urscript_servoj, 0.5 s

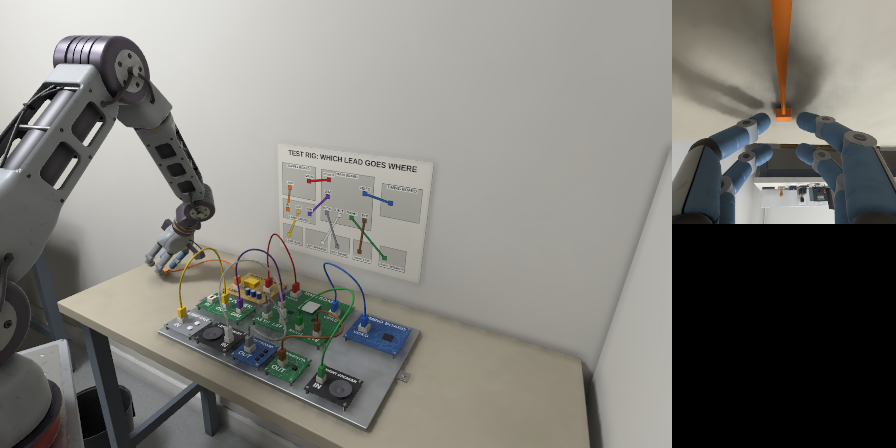R joints -40 42 106 59 43 139, 637 476 33, -31 50 -81, -85 -53 0, 25, tips 19 -21 146, 18 21 146, -18 20 147, -18 -21 147. Torso joints 369. Base. Camera 435 -581 531, 57 74 -35, 80 -60 3
servoj([-0.6961, 0.7394, 1.8531, 1.0302, 0.7513, 2.4300])
rq_move(204)
set_thumb([0.019, -0.021, 0.146])
set_index([0.018, 0.021, 0.146])
set_middle([-0.018, 0.020, 0.147])
set_ring([-0.018, -0.021, 0.147])
set_torso([0.369])
set_base([0.000, 0.000, 0.0000])

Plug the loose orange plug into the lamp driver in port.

servoj([-0.6969, 0.7501, 1.8529, 1.0395, 0.7443, 2.4180])
rq_move(217)
set_thumb([0.019, -0.016, 0.146])
set_index([0.018, 0.016, 0.146])
set_middle([-0.018, 0.016, 0.147])
set_ring([-0.018, -0.015, 0.147])
set_base([0.000, 0.000, 0.0002])
